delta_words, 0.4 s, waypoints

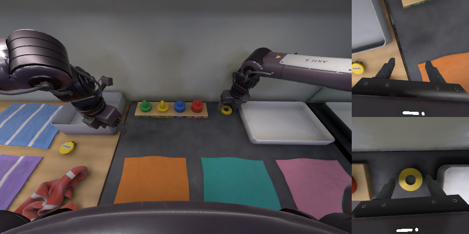R 266 498 445, -1 98 17, 100 0 6, 72. L -225 392 253, 3 100 9, 94 0 -34, 73. Base. Head 0 52. Camera 523, 0 79 61, 100 0 0

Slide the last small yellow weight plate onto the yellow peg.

R down 9 tipaway 0 L right 0 tipaway 0 B500500500 E499500
